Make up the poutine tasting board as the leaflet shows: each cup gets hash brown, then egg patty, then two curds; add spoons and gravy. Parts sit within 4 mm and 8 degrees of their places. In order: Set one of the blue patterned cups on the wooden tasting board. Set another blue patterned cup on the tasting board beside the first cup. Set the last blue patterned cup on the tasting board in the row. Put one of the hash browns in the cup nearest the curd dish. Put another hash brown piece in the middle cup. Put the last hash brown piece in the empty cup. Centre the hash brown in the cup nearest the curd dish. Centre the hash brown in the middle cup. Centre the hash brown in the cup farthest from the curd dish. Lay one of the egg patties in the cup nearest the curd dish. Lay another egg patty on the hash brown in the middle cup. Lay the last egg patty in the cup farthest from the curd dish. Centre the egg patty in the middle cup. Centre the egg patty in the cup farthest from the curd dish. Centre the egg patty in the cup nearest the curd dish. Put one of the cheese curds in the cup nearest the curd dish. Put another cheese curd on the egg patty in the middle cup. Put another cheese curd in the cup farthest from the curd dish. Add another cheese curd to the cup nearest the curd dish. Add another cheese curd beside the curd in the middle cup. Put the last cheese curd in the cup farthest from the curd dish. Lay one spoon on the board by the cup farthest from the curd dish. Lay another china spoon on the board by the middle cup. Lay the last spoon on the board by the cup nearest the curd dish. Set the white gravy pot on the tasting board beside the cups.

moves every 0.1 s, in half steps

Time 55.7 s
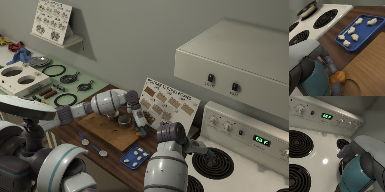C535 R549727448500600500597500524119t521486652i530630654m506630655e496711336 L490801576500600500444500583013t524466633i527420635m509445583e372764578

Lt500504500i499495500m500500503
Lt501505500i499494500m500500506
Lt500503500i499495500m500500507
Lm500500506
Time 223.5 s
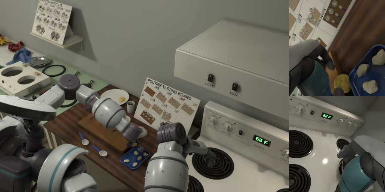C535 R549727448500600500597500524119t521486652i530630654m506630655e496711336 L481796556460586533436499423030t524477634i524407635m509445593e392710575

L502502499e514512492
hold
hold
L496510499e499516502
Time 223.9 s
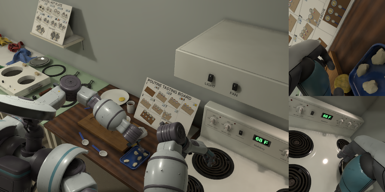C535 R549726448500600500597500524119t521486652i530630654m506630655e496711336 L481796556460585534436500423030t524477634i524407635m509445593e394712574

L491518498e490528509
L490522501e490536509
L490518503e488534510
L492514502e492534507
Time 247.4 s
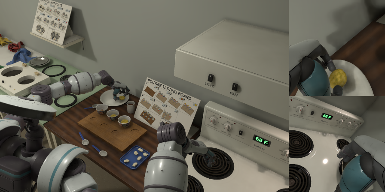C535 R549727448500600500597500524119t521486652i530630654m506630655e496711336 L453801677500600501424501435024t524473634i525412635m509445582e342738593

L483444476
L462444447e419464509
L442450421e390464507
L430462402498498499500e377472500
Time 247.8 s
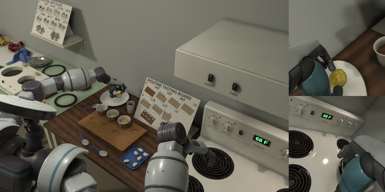C535 R549727448500600500597500524119t521486652i530630654m506630655e496711336 L447789667500600502424502435023t524473634i525412635m509445582e326730595

L425476393e377482492
L426476395e388482487
L429480398e397484482
L435480404e411486480
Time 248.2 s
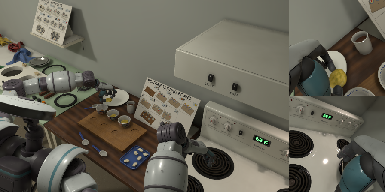C535 R549727448500600500597500524119t521486652i530630654m506630655e496711336 L431784645501600503425502434023t524473633i525412635m509445582e301727592

L446484422e428490481
L461488445
L478496469
L492500488
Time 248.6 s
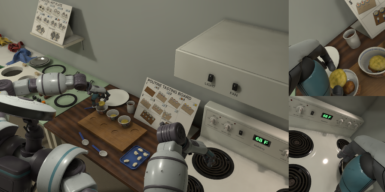C535 R549726448500600500597500524119t521486652i530630654m506630655e496711336 L422781632501600502425502434023t524473633i525412635m509445582e289725589

hold
hold
hold
L499512502498500501500
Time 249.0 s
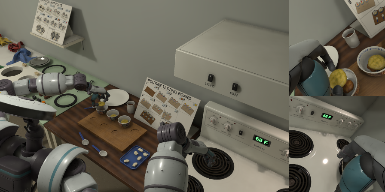C535 R549727448500600500597500524119t521486652i530630654m506630655e496711336 L422782631500600501425501434023t524473633i525412635m509445582e289725589

L497524505
L497528505498500501500
L497524505
L499520502
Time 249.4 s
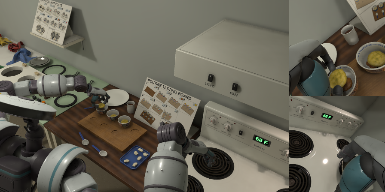C535 R549727448500600500597500524119t521486652i530630654m506630655e496711336 L421787632500600500425500434023t524473633i525412635m509445582e290728589

L498516501
L499508498
hold
L500500500
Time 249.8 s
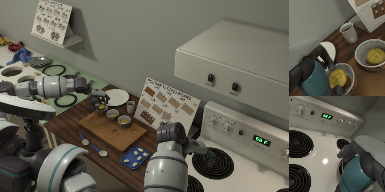C535 R549727448500600500597500524119t521486652i530630654m506630655e496711336 L421789632500600500425500434023t524473633i525412635m509445582e289729589

hold
Lt500498499i500503499
Lt500499500i500501500
Lt500501500i500499500
hold
Lt500502500i500498500
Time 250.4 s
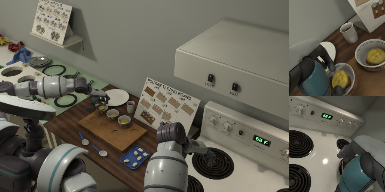C535 R549727448500600500597500524119t521486652i530630654m506630655e496711336 L421789632500600500425500434024t524473634i525411635m509445582e289729589

Lt500503500i500497500m500500504
Lm500500507
Lm500500508
Lm500500507
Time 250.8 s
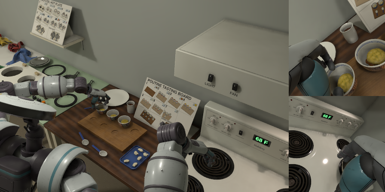C535 R549727448500600500597500524119t521486652i530630654m506630655e496711336 L421789632500600500425500434028t524476634i525409635m509446588e289729589

hold
hold
L500498500m500500501
L500492500
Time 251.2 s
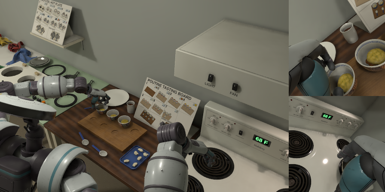C535 R549727448500600500597500524119t521486652i530630654m506630655e496711336 L421789632500600500425500434029t524476634i525408635m509446592e289729589

L500472500e502480501
L504450499
L521422494500494500500
L542408486500490500500
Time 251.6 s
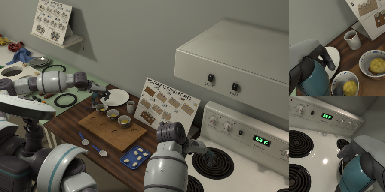C535 R549726448500600500597500524119t521486652i530630654m506630655e496711336 L424776631500600500427500432029t524476634i525408635m509446592e291724589

L565410479500486500500e563452517
L574426476501482502500
L565448479501484502500
L544468485500490500500
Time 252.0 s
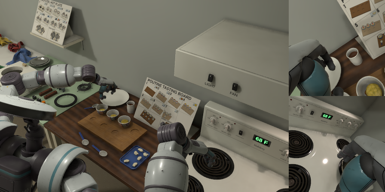C535 R550727448500600500597500524119t521486652i530630654m506630655e496711336 L438762627500600500435500424029t524476634i525408635m509446592e305716593

L519486492500494500500
L504494499
hold
hold
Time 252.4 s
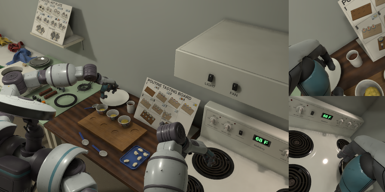C535 R549726448500600500597500524119t521486652i530630654m506630655e496711336 L439761627500600500436500423029t524476634i525408635m509446592e307715593

L510514499499500498500t499501502i499498502
L518528499497500497500t496505508i498495508
L529550500494500495500t496508513i498495511e520524505
L539564499494500493500t498508515i497490516e526532505
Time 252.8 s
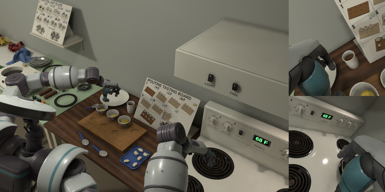C535 R549727448500600500597500524119t521486652i530630654m506630655e496711336 L444768626502600497436499423038t521482644i523403645m509446592e310718594

L543572498493500492500t502510512i499493511e528540504
L543566498493500492500t502510507i499489507e526540503
L533552499496500493500t502511503i500489502
L521534500498500494500t502512501i500487501
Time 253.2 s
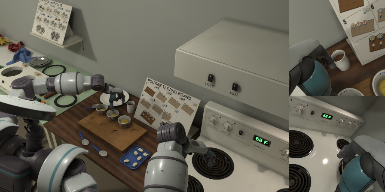C535 R549727448500600500597500524119t521486652i530630654m506630655e496711336 L452781626507599493436499423057t523495653i521388655m509446592e316726595

L510514499
Lt498506500
hold
hold
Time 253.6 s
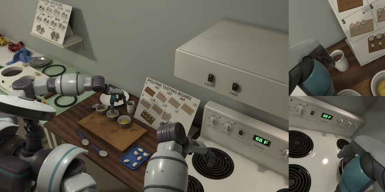C535 R549726448500600500597500524119t521486652i530630654m506630655e496711336 L453782626508599493436500423068t522503654i521382655m509446592e317727595

L500514500
L501526502499500498500
L499532502
L498528501
